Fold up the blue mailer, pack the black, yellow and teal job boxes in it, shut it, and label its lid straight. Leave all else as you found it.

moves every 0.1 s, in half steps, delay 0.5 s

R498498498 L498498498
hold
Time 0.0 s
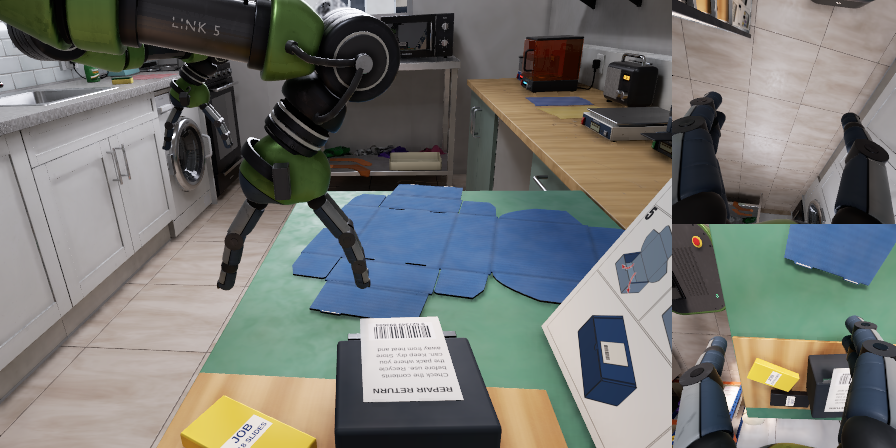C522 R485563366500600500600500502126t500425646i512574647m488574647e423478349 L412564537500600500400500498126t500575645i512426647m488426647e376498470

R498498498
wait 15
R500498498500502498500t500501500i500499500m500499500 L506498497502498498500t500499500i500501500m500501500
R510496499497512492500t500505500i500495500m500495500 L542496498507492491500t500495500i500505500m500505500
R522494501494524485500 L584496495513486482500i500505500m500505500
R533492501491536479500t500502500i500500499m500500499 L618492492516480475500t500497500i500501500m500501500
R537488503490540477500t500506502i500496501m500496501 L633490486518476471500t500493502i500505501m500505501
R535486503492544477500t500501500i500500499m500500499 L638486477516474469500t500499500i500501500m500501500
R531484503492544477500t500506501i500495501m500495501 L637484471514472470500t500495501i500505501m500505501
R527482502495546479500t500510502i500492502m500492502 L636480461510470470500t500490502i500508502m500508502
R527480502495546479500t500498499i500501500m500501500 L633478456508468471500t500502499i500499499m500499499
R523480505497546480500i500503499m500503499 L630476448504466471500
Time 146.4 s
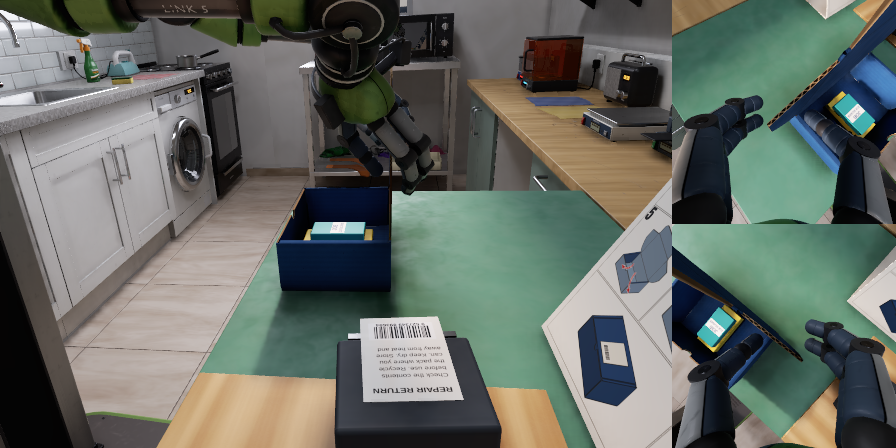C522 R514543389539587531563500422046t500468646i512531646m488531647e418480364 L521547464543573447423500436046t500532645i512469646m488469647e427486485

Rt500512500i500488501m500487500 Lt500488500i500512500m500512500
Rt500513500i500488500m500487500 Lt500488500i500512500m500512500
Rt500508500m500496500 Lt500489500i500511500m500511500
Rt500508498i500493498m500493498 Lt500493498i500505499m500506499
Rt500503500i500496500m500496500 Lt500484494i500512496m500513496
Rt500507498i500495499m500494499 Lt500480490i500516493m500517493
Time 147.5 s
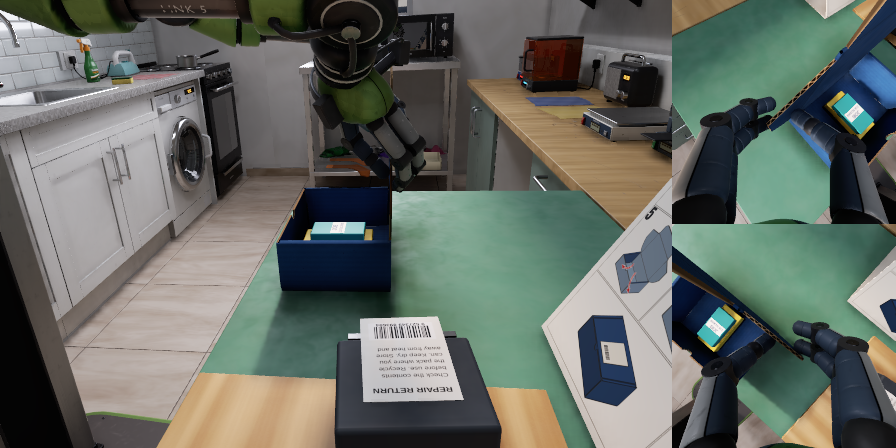C522 R514543389539587531563500422017t500483645i512517646m488517647e417480364 L520547464543573447423500436009t500512643i512487644m488485646e427486485

R470498513500542500500 L462498490500456500500t500502501i500497501m500505498
R470498517500546500500m500496499 L461498486500454500500t500503502m500504499
R473498520502546500500t500499501i500501501 L463498481500454500500t500504502i500497501m500504499
R475498522502546498500i500502501 L466500477500454500500i500497501m500504499
R475498524502546498500t500498501m500495498 L468500473500454500500
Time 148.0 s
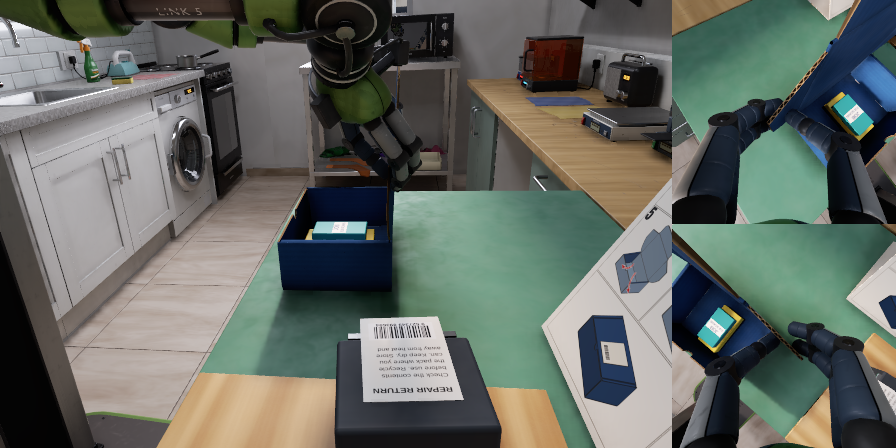C522 R512543389541587528557500418011t500487644i512513645m488516647e412483365 L519547464548573451428500430005t500510643i512491644m488485646e420489483

R478498528500546498500 L471500470498454498500
R480498531502546500500i500501500m500495498 L471500468498454498500t500501500m500505498
R483500533500546500500i500501500 L473502468498454498500
R485502535500548500500t500499500 L477504465500454500500i500499501
R487504534500548500500 L480504463500454500500
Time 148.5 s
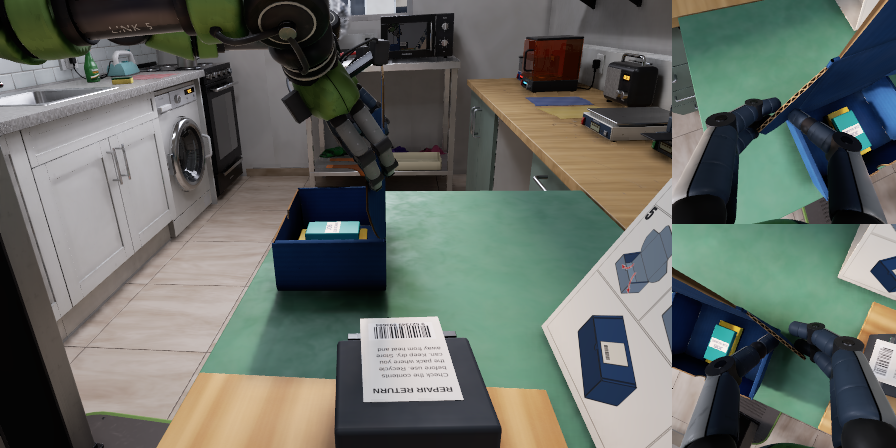C522 R508542392547587516533500406013t500486645i512514646m488519648e401488367 L513547462559573466450500414012t500514645i512488645m488482647e405494479

R489504536502544498500t500501500m500492498 L484504462500456500500m500505499
R492502528502532498500t500503499i500498500m500491498 L488502472500468498500
Rt500504499m500490498 L491500481
Rt500498501i500500501m500493499 L494500489498492498500t500502501i500499500m500507499
Rt500496501m500493498 Lm500508498
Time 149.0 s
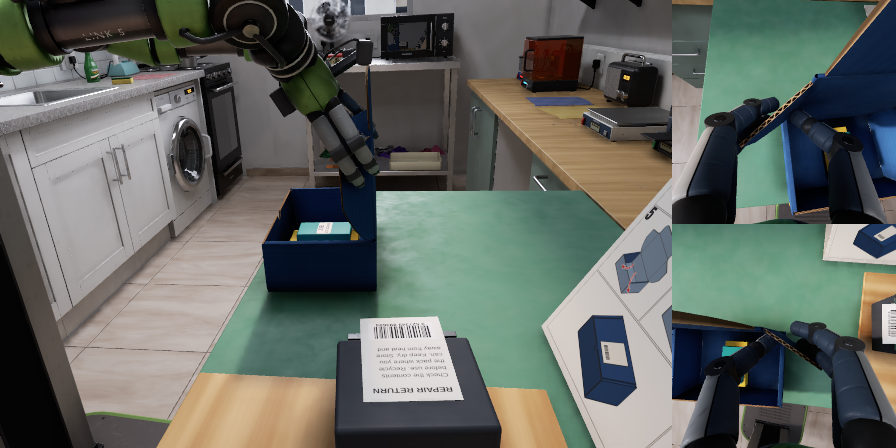C522 R504543397549587499499499400016t500485645i512515646m488521648e390492371 L508547456567573488481500402014t500515645i512486646m488481647e388495476

Rm500492498 Lm500510498
R500500502i500501500 Lt500501500m500511497
Rm500491497 Lm500512497
R498498500m500490497 L498498500500500500500m500512496
Rm500490497 Lm500512496
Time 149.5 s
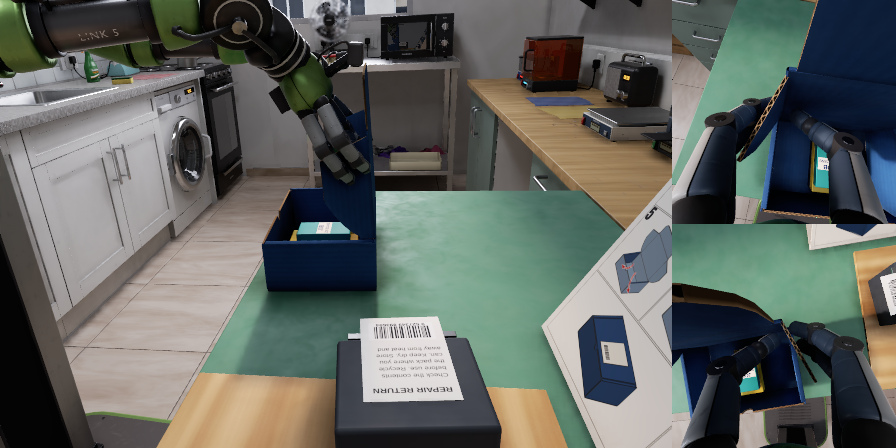C522 R503543401549587491482500402014t500486645i512515647m488520648e388492372 L507548453568573499499500400017t500516645i512485647m488478648e384495476

Rm500490497 Lm500511496
Lm500511497
Rm500491497 Lm500510497
hold
hold
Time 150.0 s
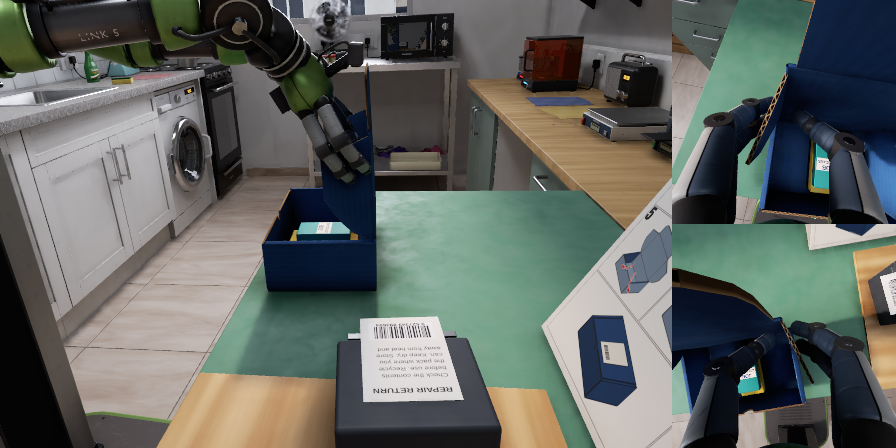C522 R503543401549587491482500402017t500483645i512516647m488519647e388492372 L507548453568573499499500400017t500517646i512484647m488481648e383495476

hold
R501500492500486500500 L501500504500514500500m500508497
R504500485500478500500 L503500508500524500500
R503500493500488500500 L502500500500512500500
R501500508500508500500 L498500486498492500500
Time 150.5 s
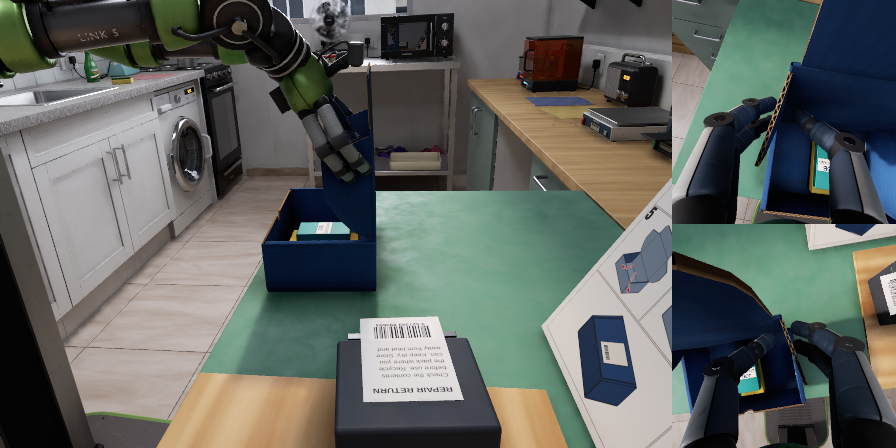C522 R503543400549587491482500402015t500483645i512516647m488516647e387493372 L507548453568573500499500400015t500517646i512484647m488485647e383495476

R498500514500516500500 L495500481498484500500m500505498
R496500513500514500500m500496499
L495500491500494500500m500505498
Lm500505498
Rm500496499 L497500496m500505498
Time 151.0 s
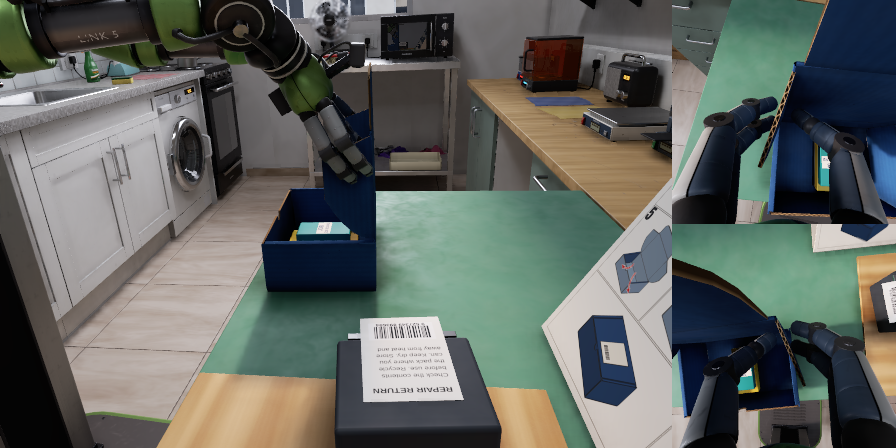C522 R504543399550587494489500401014t500483645i512516647m488513646e388492372 L508548454568573495492500400014t500517646i512484647m488487646e385495476

Rm500497499 Lm500505498
L495500497m500505498
R490500503502498498500 L488500498
R484500502m500497499 L479500497500498498500m500504499
R478500503501498496500m500497499 L471500498
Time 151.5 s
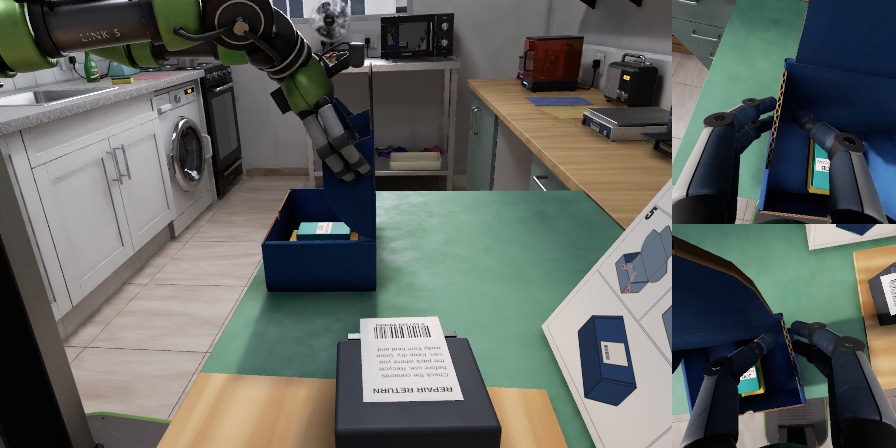C522 R503543401549587490482499402015t500483645i512516647m488514646e388492372 L507548452568573499499500400015t500517646i512484647m488486646e384495476

R474500502499498496500m500497499 L469500499500496498500
R472500504499496496500 L467500499500496498500
R474500504m500497499 L467502499500496498500
hold
R488500502 L486500498
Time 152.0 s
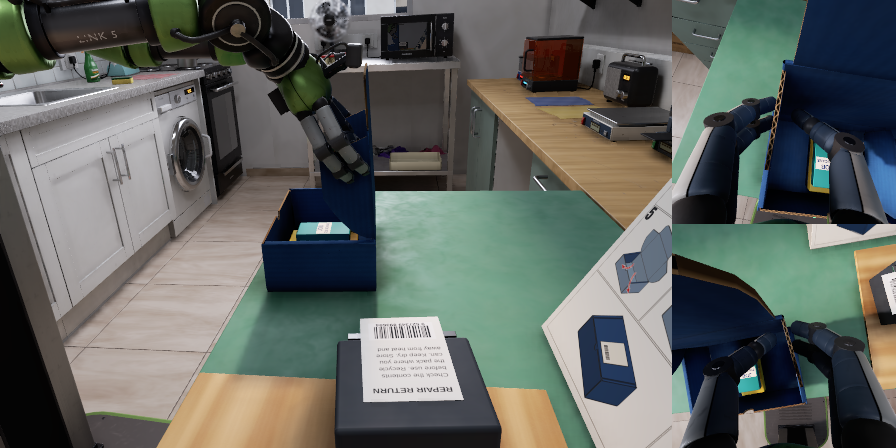C522 R502543401550586491482500402015t500483645i512516647m488515646e386493372 L505548452569573500500500400015t500517646i512484647m488485646e381495477

hold
Rt500504500i500495500m500498499 Lt500496500i500505500m500503499
Rt500505500m500499500 Lt500495500m500501500
Ri500494500m500499500 Lt500495500i500506500
Rt500505500i500499500m500499500 Lt500495500i500500499m500501500
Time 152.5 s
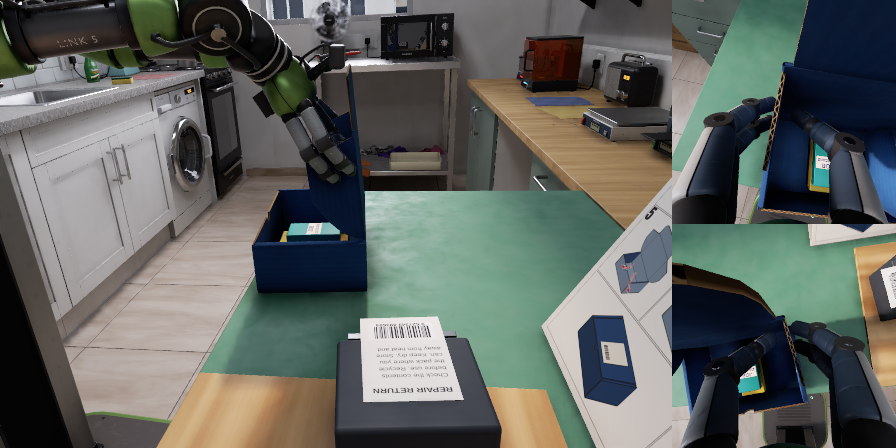C522 R498544401551585492484500401016t500483645i512516647m488516647e382494371 L501548452570572501502500400016t500517646i512484647m488484647e376494477

Rt500505500i500499499 Lt500495500
Rt500505500 Lt500495500
Rt500505500 Lt500498499i500504499m500504499
Rt500505497i500493497m500493497 Lt500491495i500511496m500511496
Rt500512493i500486495m500485495 Lt500483490i500518493m500518493
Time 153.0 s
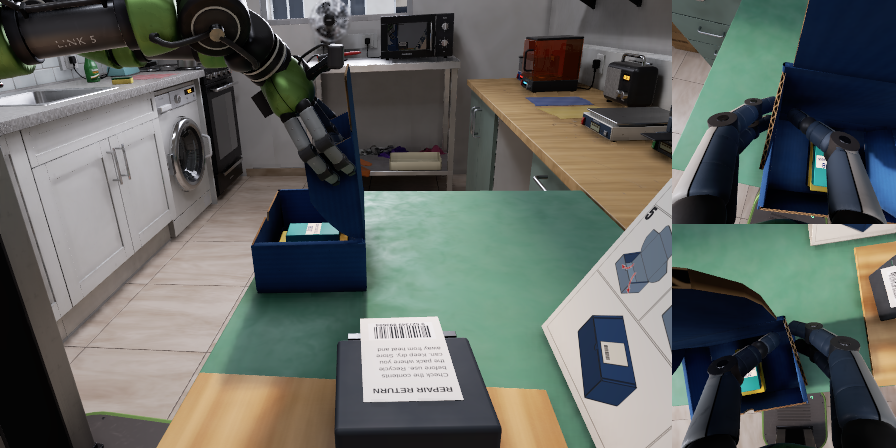C522 R498543401551585492484500401010t500488645i512513648m488518647e382494371 L500548452570572501502500400010t500511646i512486648m488483647e376494477

Rt500519487i500479491m500478491 Lt500479486i500523490m500523490
Rt500518488i500478490m500479491 Lt500483489i500521490
hold
hold
hold
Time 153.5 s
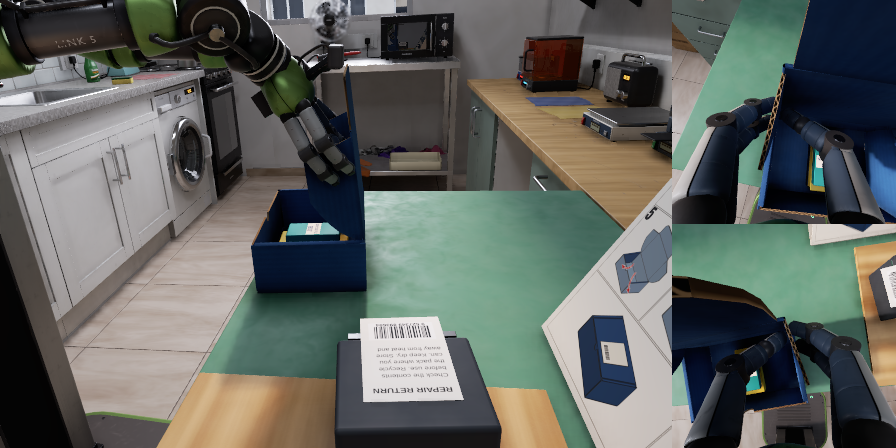C522 R498544401551585492484500401000t500497643i512512646m488516646e382494371 L500548452570572501502500400000t500502642i512488646m488486646e376494477

R509498503i500479490 L512498496500502498500
R521498503500502500500 L526500496500504498500
R531498503500504500500 L538498496500506498500
R537498503500506500500 L544500495498506500500
R537500503 L546500495498506500500
R535498503502506500500 L546500495498506500500
R533498503 L544500493500506500500
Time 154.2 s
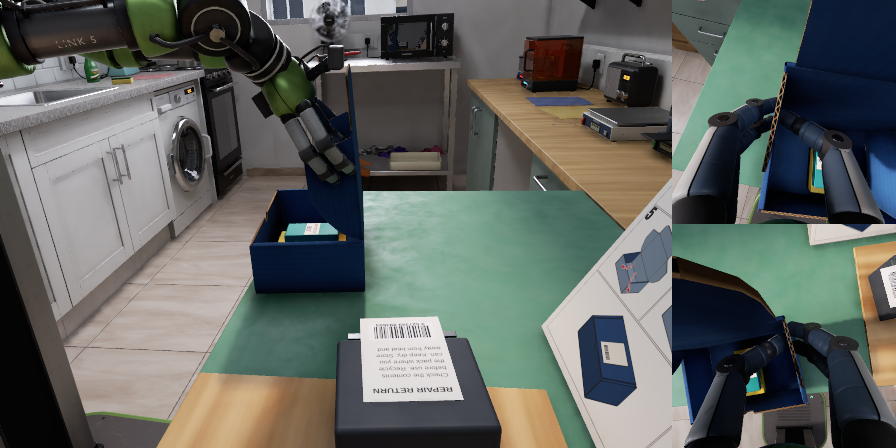C522 R499544401551585491484500401000t500499642i512511646m488514646e383493371 L502548452570572501502500400000t500501641i512489646m488486646e377494477

R531498501502504500500 L538500494500506500500
L527500494
R512498502500502498500
hold
hold
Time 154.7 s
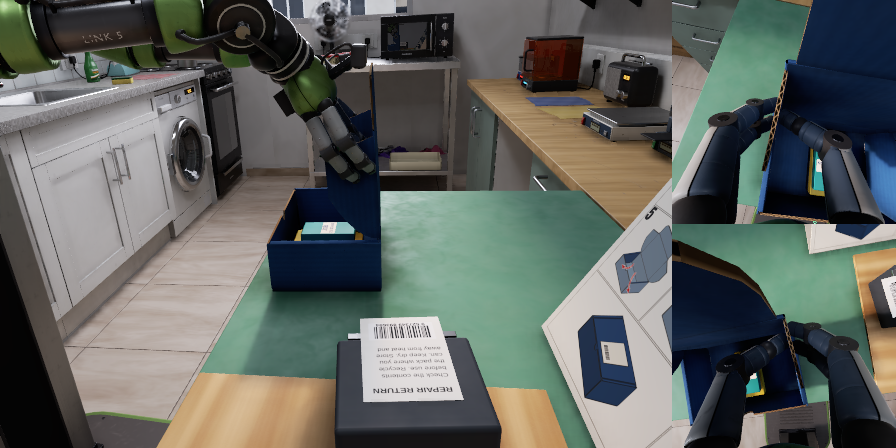C522 R506544401551586489480500402000t500499642i512511646m488514646e390492373 L511548452570572498498500400000t500501641i512489646m488486646e387495476

hold
Rt500516490i500478489 Lt500488493i500516493m500516494
Lt500496498i500506498m500505498
Lt500501500i500499500m500499500
Lt500502500i500498500m500498500
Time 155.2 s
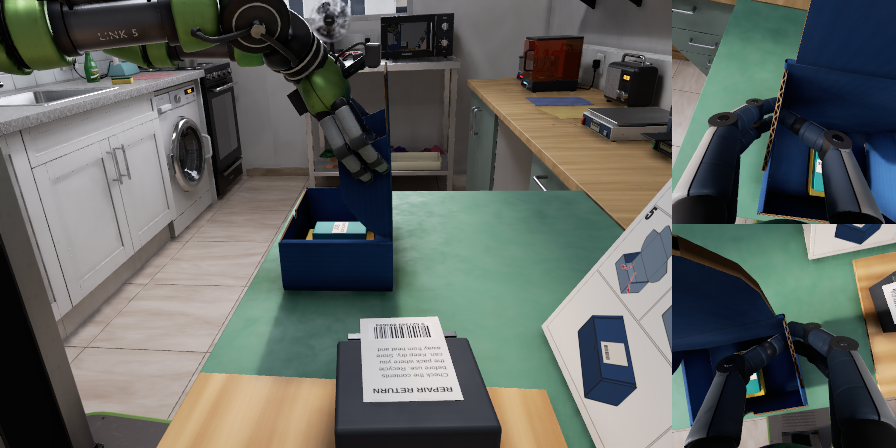C522 R509544401551585488479500402000t500499642i512511646m488514646e392491373 L514548452570572498497500400000t500501641i512489646m488486646e390495476

Lt500503500i500497500m500498500
L498500498t500504500i500497499m500498499
Lt500510502i500497499m500497499
Lt500511503i500497500m500498500
Lt500510503
Lt500506502
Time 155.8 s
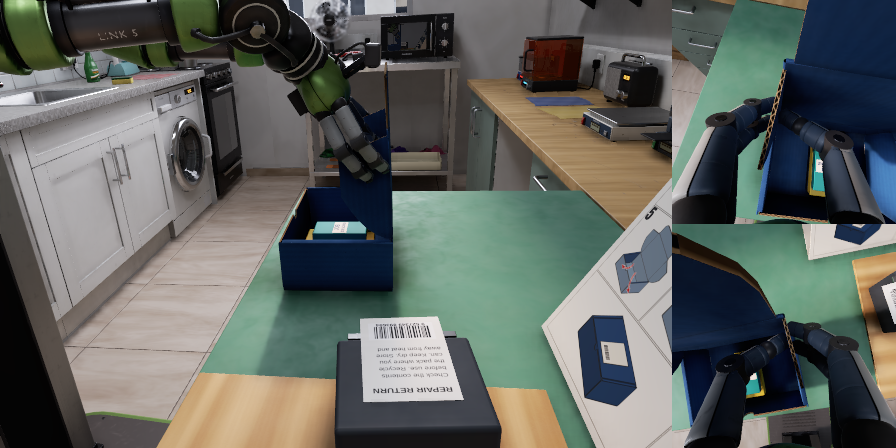C522 R509544401551585488479500402000t500498642i512510646m488514646e392491373 L514548452570572497496500400002t500503642i512486647m488482646e390495476

hold
L490498501i500501500m500503499
L480500503500502498500t500501500
L472500504m500504499
L468500505
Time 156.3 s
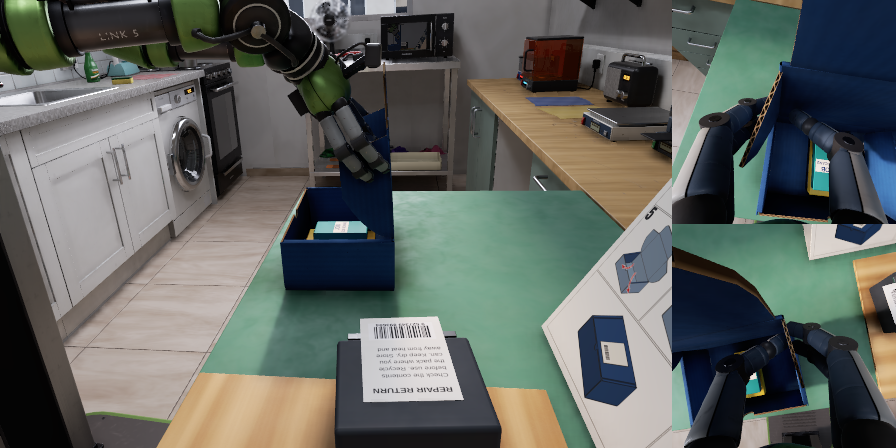C522 R509544401551585489479500402000t500498642i512510646m488514646e392491373 L514548451570572497496500400020t500516645i512481646m488476647e390495476

L466500505500500498500m500505499
L468498505499500496500t500499500i500503500m500501500
R498498500 L476500500499496496500t500496499i500504499m500504499
L485500494500494498500t500489496i500508497m500509497
Lt500483493i500513495m500514496
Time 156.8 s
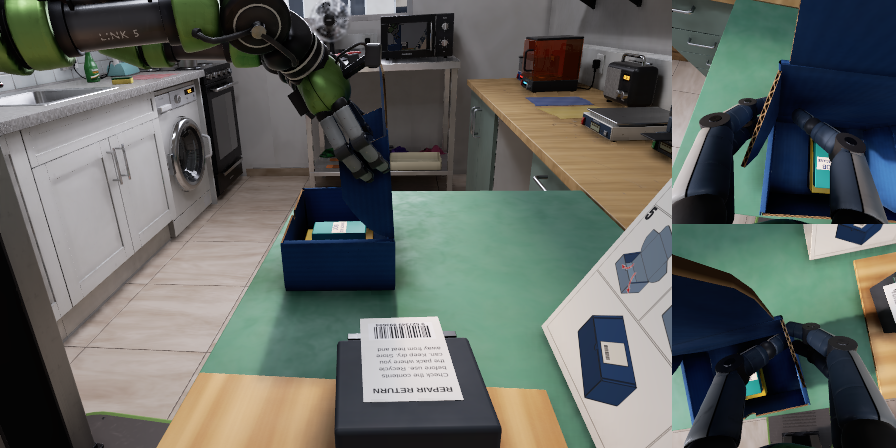C522 R509544401551585489479500402000t500498642i512509646m488514646e392491373 L511548452570571497495500400021t500518645i512482647m488477647e387495476

L495500493500496500500t500488494i500511496m500512496
L497498494t500493498i500510497m500510498
Lt500511506i500497502m500496502
Lt500503503i500504499m500503500
Lt500492496i500512495m500511496
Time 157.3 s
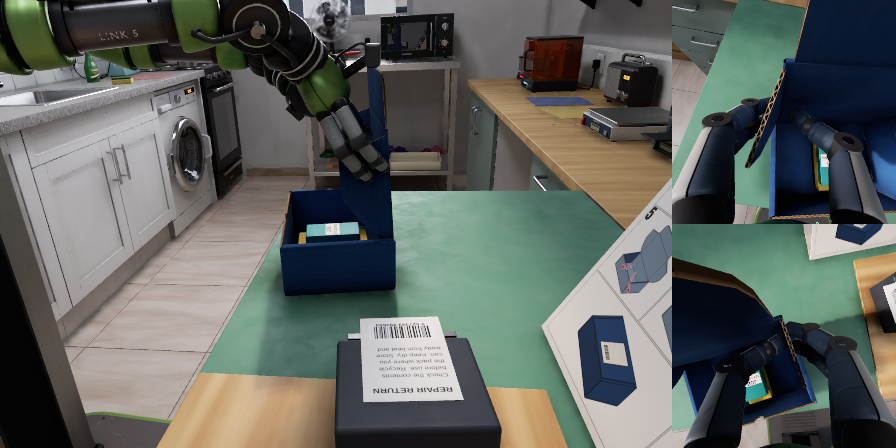C522 R509544401551585489479500402000t500498642i512509646m488514646e392491373 L507549452571570498497500400011t500511643i512485646m488480646e383495476

Lt500480488i500519491m500519492
Lt500484490
Lt500486492i500519492m500517493
hold
R498498498 L498498498500500500500
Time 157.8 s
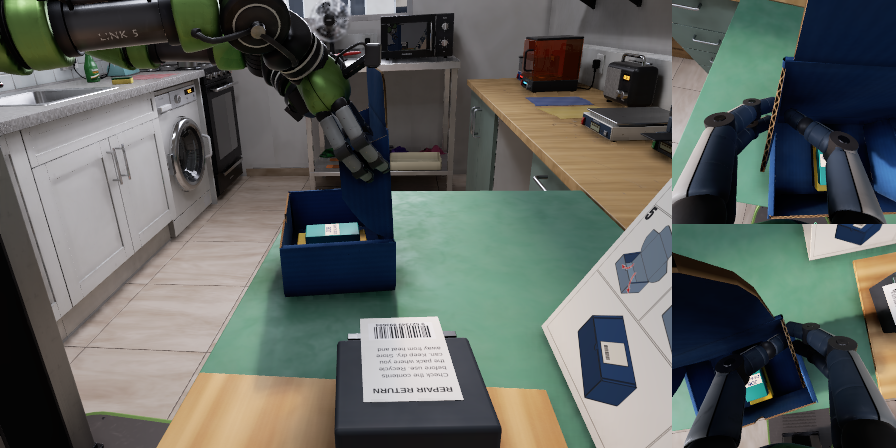C522 R509544401551585488479500402000t500498642i512509646m488514646e392491373 L507549452571570499499500400006t500508643i512486646m488483646e382495476

Rt500516491
hold
hold
hold
L500498498t500488493i500516493m500515494
Lt500506504i500500501m500499501
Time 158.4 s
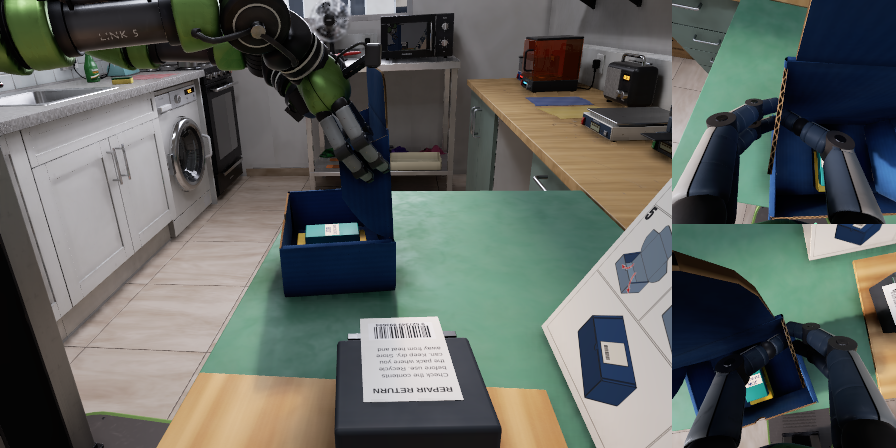C522 R509544401551585488479500402000t500498642i512509646m488514646e392491373 L507549452571570499499500400000t500502640i512489645m488487645e382495476

L502498498t500497499i500508497m500507498
Lt500488493i500515493m500515494
Lt500482489i500518491m500518492
Li500518492m500518492
L499498496
hold
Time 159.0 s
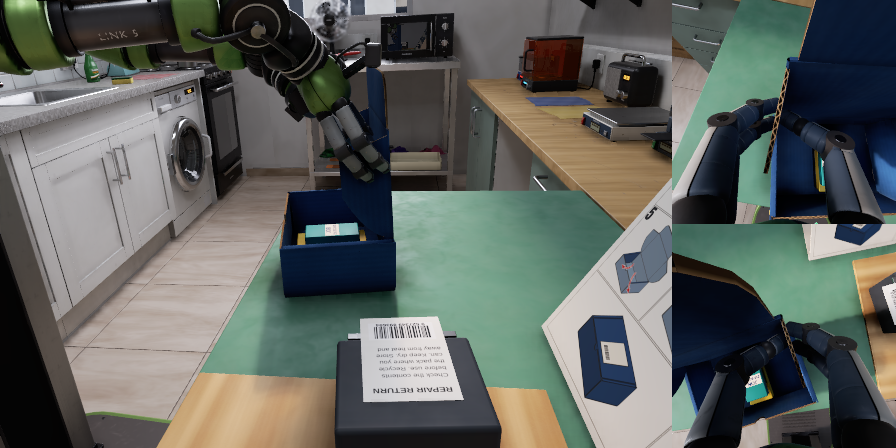C522 R509544401551585489479500402000t500498642i512509646m488514646e392491373 L507549452571570499499500400000t500504642i512488646m488486646e382495476

hold
L508498497
L516498498
L526496498
L530496497
L530496497
Rt500512494i500484492m500486495 L528496498t500488493i500513494m500514494
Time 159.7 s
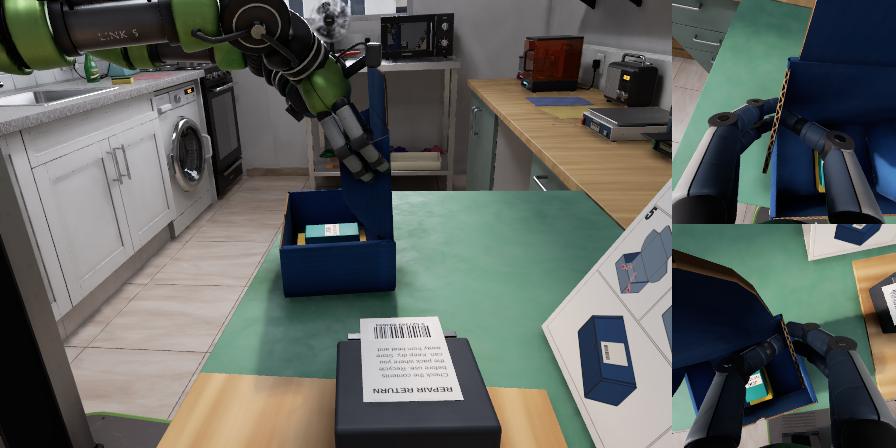C522 R509544401551585489479500402000t500498642i512509646m488514646e392491373 L507549452571570499499500400000t500502641i512490645m488487645e383495476

Rt500504498i500494498m500495499 L520496499t500496498i500505498m500505498
Rt500499500i500501500m500501500 Lt500501500i500499500m500499500
Rt500498500i500502500m500502500 Lt500502500i500498500m500498500
Rt500497500i500503500m500503500 Lt500503500i500497500m500498500
Rt500496500i500503499m500503499 Lt500504501i500496500m500498500
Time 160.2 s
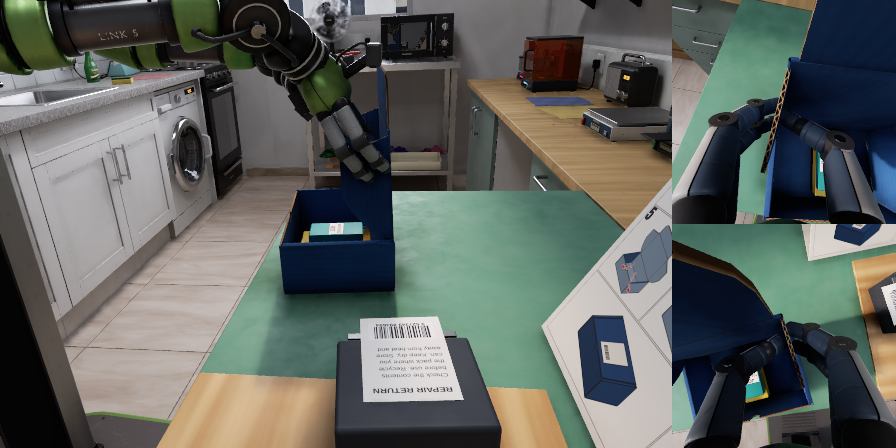C522 R509544400551585488479500402000t500498642i512509646m488514646e392491373 L512549452571570499499500400000t500502641i512490645m488487645e388495476

Rt500483502i500512499m500512499 Lt500516503i500489501m500490500
Rt500482503i500512500m500513500 Lt500517504m500489500
Rt500485502i500509500m500512500 L498498498500500498500t500515503m500490500
Rm500508500 Lt500510502i500496500m500493500
Rt500496501i500501500 Lt500508501m500498500
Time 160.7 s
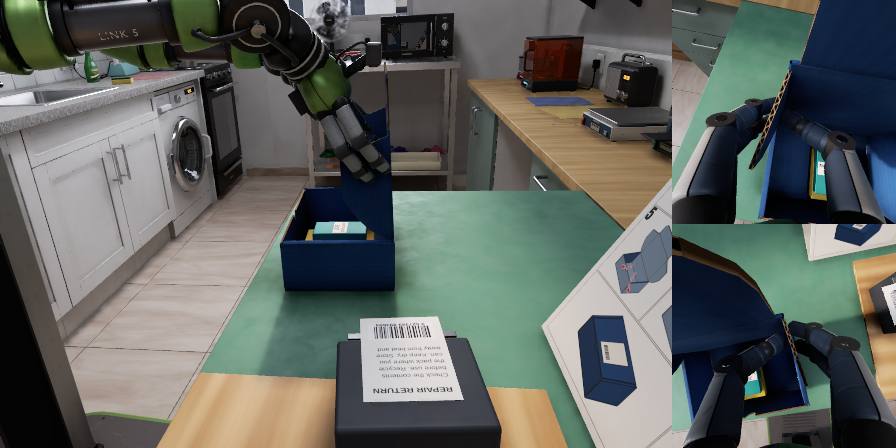C522 R509543401551585489479500402004t500495642i512513647m488519647e392491373 L514548452571570499499500400004t500505641i512487646m488482646e389495476

Rm500502500 Lt500506501m500502500
R498498498500498500500m500499500 L498498500500502500500
R497498494500490498500m500498500 L500498502500508500500t500500501m500505500
R497496490499478496500m500496500 L501496506500516500500t500496499i500502500m500501500
R498496486499470496500m500496500 L503496510500524500500t500493498i500505499m500503499
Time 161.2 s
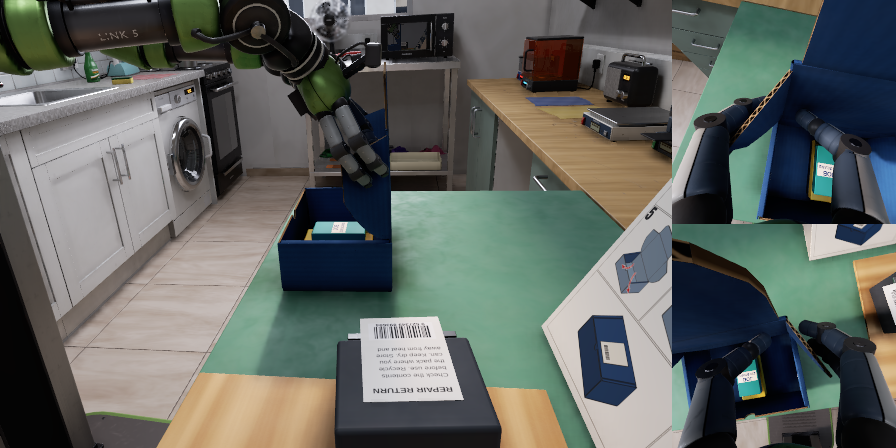C522 R509544401551585489479500402036t500476645i512525646m488534646e392491373 L514548452571570499499500400034t500524645i512476647m488469646e389495476

R502496486500468498500m500496500 L503494510502528500500t500492498m500503499
R504496487500468498500m500497500 L505494509502530500500t500501500i500498500m500504500
R502496488500472500500m500496500 L503494510502528500500t500504501
R494496487500476502500m500495500 L494496515500524502500
R485494484500482502500m500495500 L483496521501520504500
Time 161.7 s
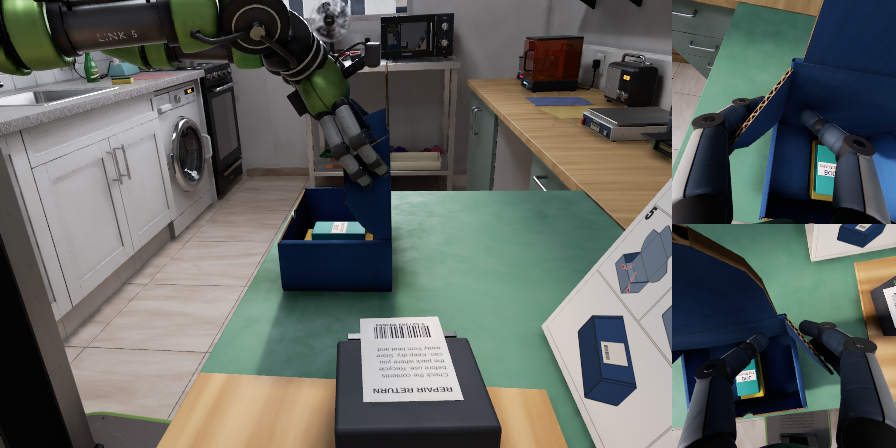C522 R509544400552585491483500401038t500474646i512525646m488534646e392491373 L514548453571570496495500400036t500527646i512476646m488472646e390495476

R477496483501484504500 L473496524501516504500
R473496482501486504500 L471496525501514504500
L476496518
R487498492
hold
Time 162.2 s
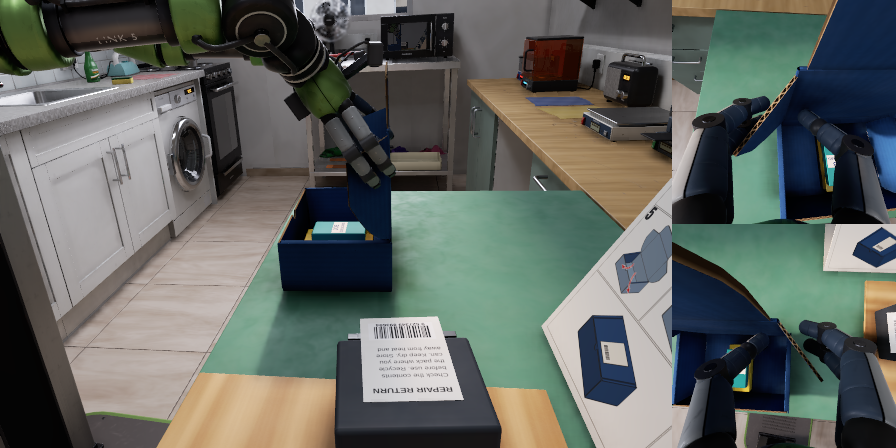C522 R510543398554584501503500400035t500474646i512525646m488528646e394491371 L515548454570570484477501403032t500525645i512476646m488475646e395495476

hold
hold
L498498500
hold
hold
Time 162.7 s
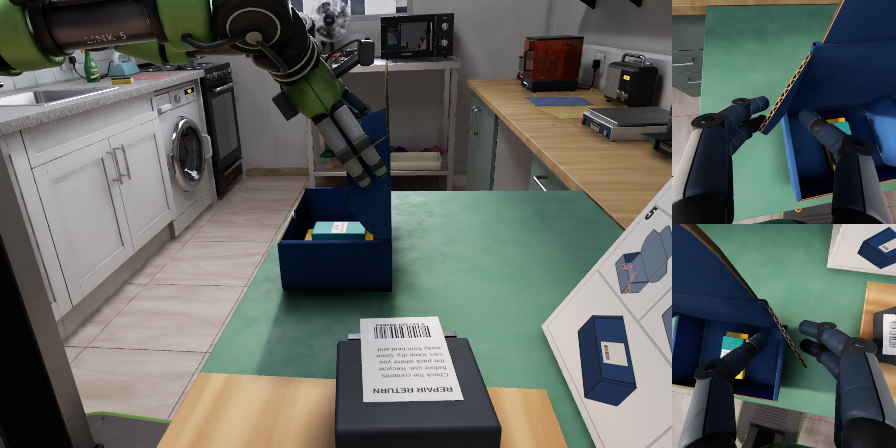C522 R506543395552585506512500401033t500474646i512525646m488525646e393491369 L511547458566572478468500405033t500525645i512476646m488476646e394495477

R500500500 L498500500
L500500500
hold
hold
L498498500
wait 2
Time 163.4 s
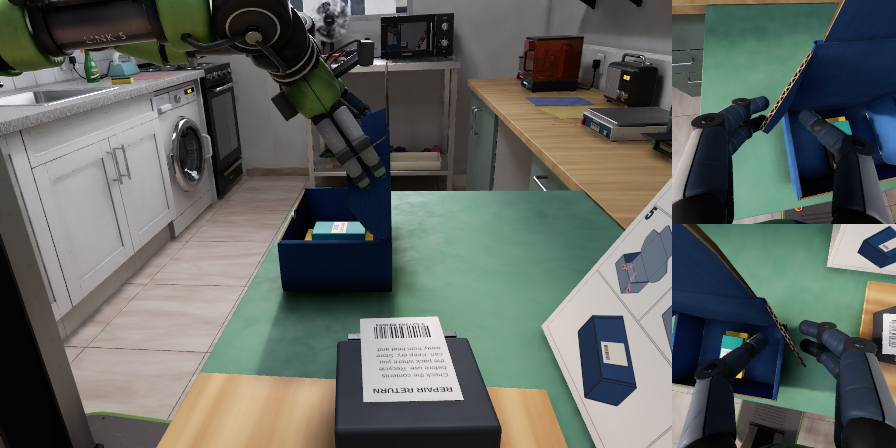C522 R506543395551586506512500401033t500474646i512525646m488525646e393491370 L511547459566572478468500405033t500525645i512476646m488476646e395495477

R493500497498490500500t500506499i500496500m500492500 L496500503500514500500t500496500i500504500m500504500
R491500495498480498500m500491500 L497502507502528500500
R491502495498470498500t500506500i500496500m500496500 L495502509502540498500t500496500i500504500m500504500
R491502495500466498500t500504500i500496500m500496500 L496504511502546498500t500496500i500504500m500504500
R491504495500466500500t500503500i500496500 L496504511502548498500t500496500i500504500m500504500
R489502496500470500500i500496500 L495502509500542500500t500496500i500504500m500504500
R490502500500488500500t500502500i500499500 L492500501500520500500t500497499i500502500m500502500
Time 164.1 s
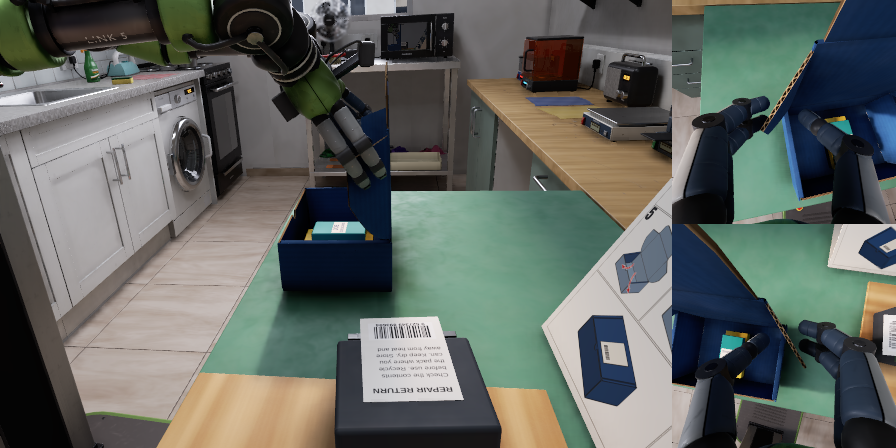C522 R506543395551586507516499401026t500478645i512522646m488520646e393491369 L511548459565572475463500407028t500523645i512478646m488478646e396495477

R489500508500508500500t500507498i500496499m500495499 L489500492500494500500t500491497i500506498m500506498
R490498512500524500500t500510496i500494498m500492497 L485498484500472500500t500498500i500501500m500501500
R488498516502532500500 L483498480500462500500t500494499i500505499m500505499
R490498516502534498500t500495502i500501501m500502501 L485498480498458500500t500493497i500506498m500507498
R494498515502536498500 L487498480498458500500t500504501i500499501m500499501
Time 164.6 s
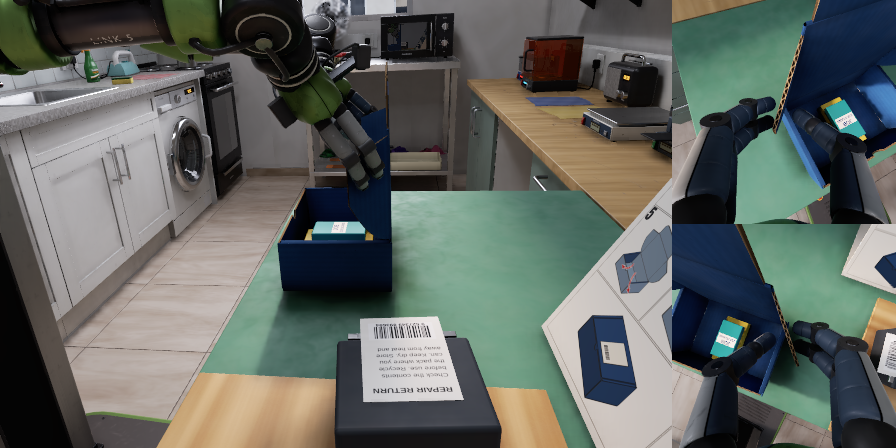C522 R504544395549585517535499406017t500483645i512517646m488517647e396490368 L510549460556571458439501421017t500517645i512483646m488483646e406493480

R496498517502536498500m500505502 L489500479498456498500
R496500517502536500500 L490500477498456498500m500496502
R496500517502536500500 L490500477498456498500m500498501
R496500517502536500500 L492498477498458500500
R499498518502536500500m500498500 L492498477498458500500
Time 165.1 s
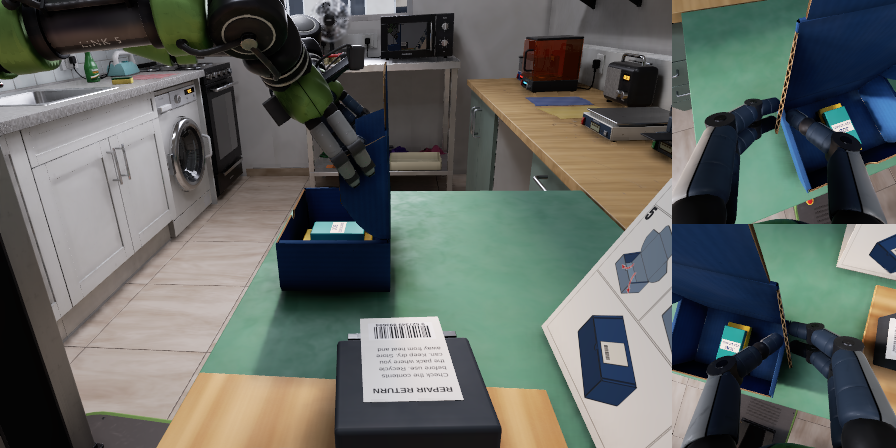C522 R503544397552585508517499401012t500486644i512514646m488515646e391492370 L508549457564571471458501409005t500510642i512489645m488487645e396495477

R499498518502534498500 L495498479500460498500m500502499
Rm500497499 L495498483500470498500m500503499
R499498508500514498500m500496499
Ri500499500 Lm500504499
R498498500500502500500m500496499
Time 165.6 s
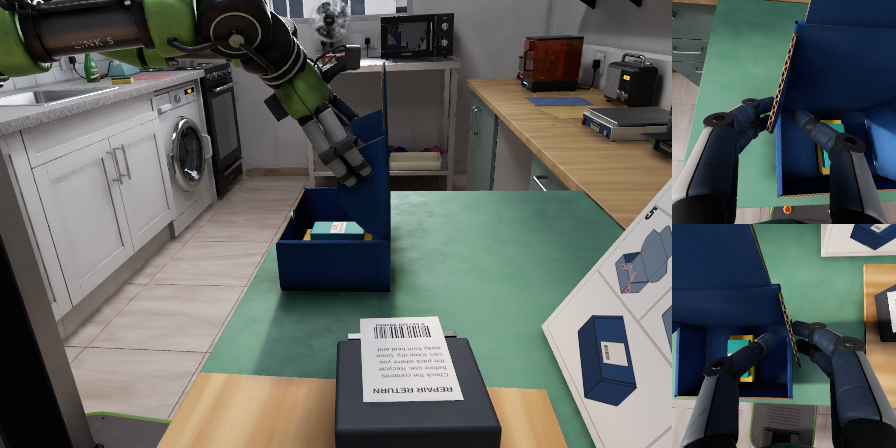C522 R503544400552585496492500400017t500483645i512516647m488519647e387493371 L507549454569571490486500401017t500517645i512484647m488481648e386495476

R498498500m500495498 Lm500505498
hold
Rt500504500i500495500m500497499 Lt500497501i500505500m500503499
Rt500505500i500495500m500499500 Lt500496501m500502500
Rt500505500i500499500 Lt500495500i500502500m500501500
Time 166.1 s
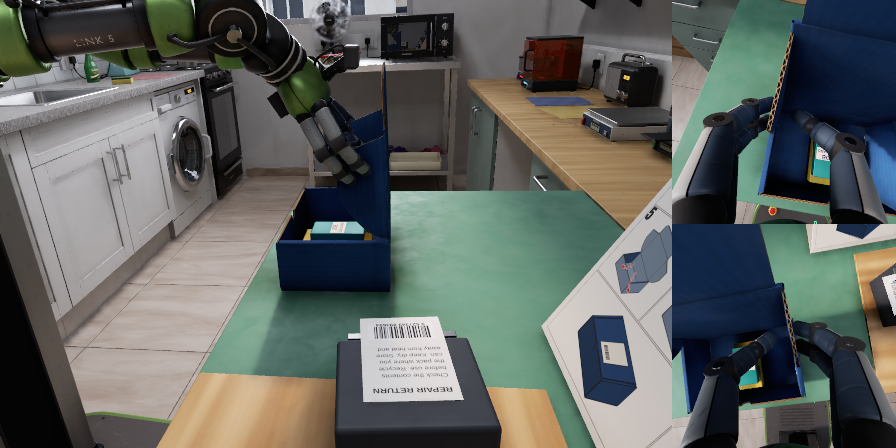C522 R503544402552585490481500402017t500483645i512516647m488518647e386493372 L507549452570571499499500400017t500517645i512484647m488482647e383495476

Rt500505500 Lt500494500i500500499
Rt500505500i500500499 Lt500494499
Rt500505500 Lt500495500
Rt500501499i500497499m500498499 Lt500499499i500502499m500502499
Rt500506497i500492498m500493498 Lt500494497i500507498m500508497
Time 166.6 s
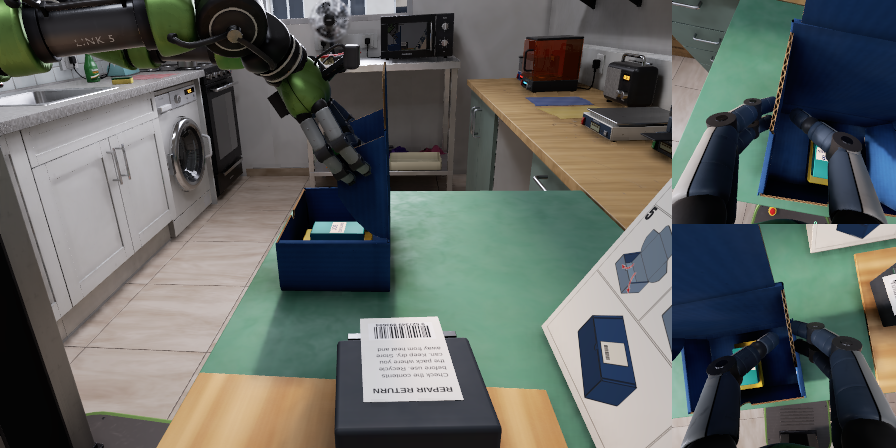C522 R503544401552585490482500402011t500487646i512515647m488517647e386493372 L507549452571571499499500400012t500513646i512486647m488483647e382495477

Rt500513492i500485494m500486494 Lt500486492i500514495m500515494
Rt500521487i500479491m500479491 Lt500479487i500520491m500521491
Rt500519488i500480491m500481492 Lt500481488i500519491m500519492
Rm500482492 Li500519491
hold
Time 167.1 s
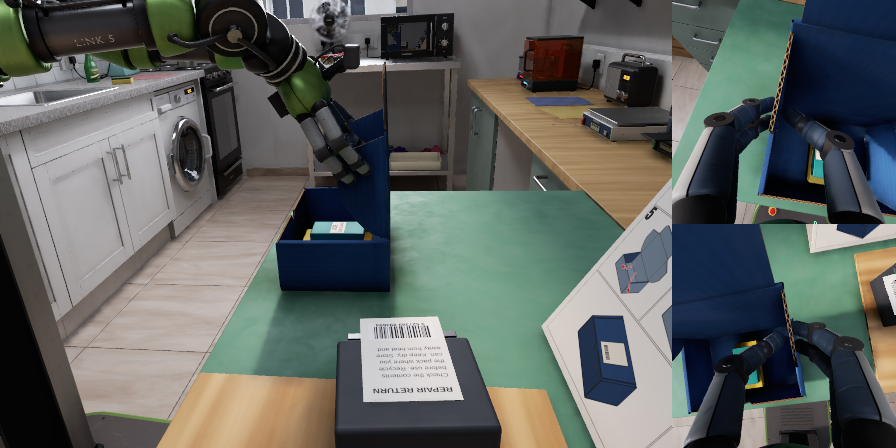C522 R503544402552585491482500402006t500493645i512515647m488517647e386493372 L507549452571571499499500400007t500508645i512485647m488483647e382495477

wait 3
R493500505500504498500 L493500497498498498500
R485502508501508494500 L487502496497494494500
R475508510500508486500 L479506497498494484500
R469512509498504476500 L473512498496496474500
R465518507497502468500 L469518499497500468500
R462520506497500464500 L470520501497500464500
R464524503498500462500 L470524501496500462500
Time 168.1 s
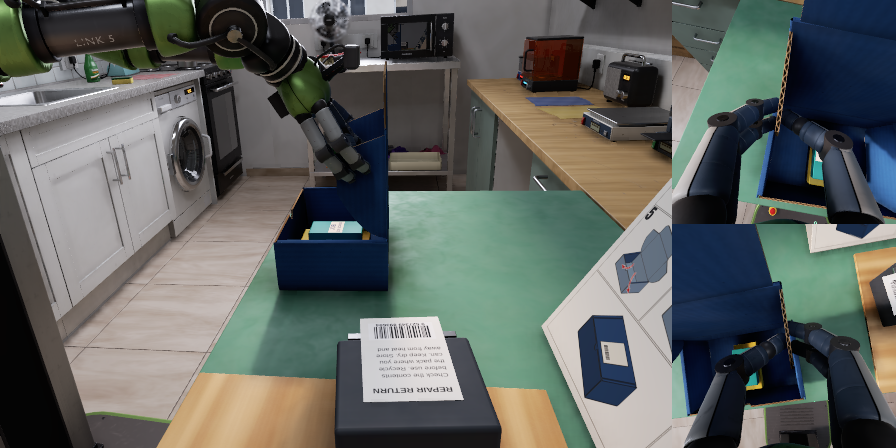C522 R503544402552585490481500402000t500498642i512511646m488512645e385493372 L507549452571571500500500400000t500503642i512489645m488488645e382495477

R466526505496500462500 L472526502496500462500
R466528505496500462500 L474528502496500462500
R468530503496498462500 L476530504497500464500
R472530500497496466500 L479528505499504466500
R477528497496496470500 L483526509501506469500t500487493i500515494m500513495
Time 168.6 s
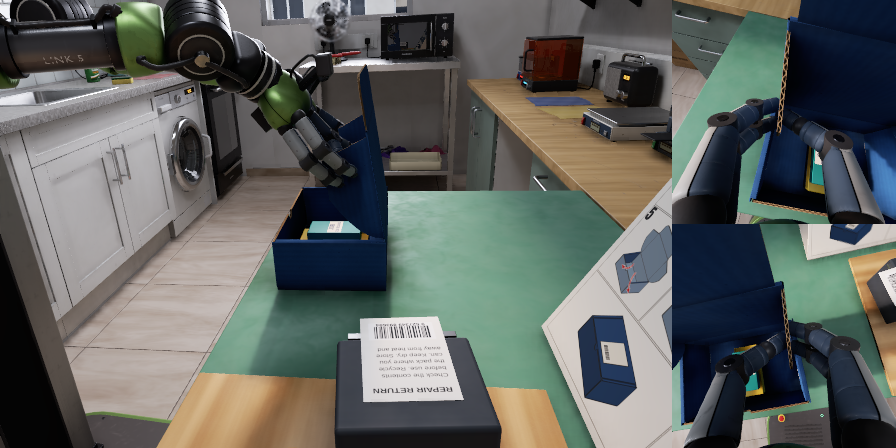C522 R498546403565574487478502403000t500498642i512511646m488512645e373495370 L503551452582557500502497400000t500503642i512489645m488488645e374494477

R483522496495498479500 L488518512503510477500t500495497i500505498m500505498
R490514498496500486500 L494510515504510485500t500501500i500499500m500499500
R496510499499500492500 L498504514505512491500t500502500i500498500m500498500
R498506498 L500500510505510495500t500502500i500497500m500498500
L501500506t500502500
